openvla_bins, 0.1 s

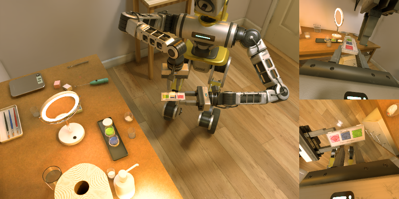R 105 -57 1131, 0 67 74, -100 -1 1, 28. L 144 -6 1131, -100 -1 2, 2 -74 67, 41. Base. Camera 1706, 0 -67 -75

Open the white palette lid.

128 131 128 128 128 128 65 128 128 128 128 128 128 72 128 128 128
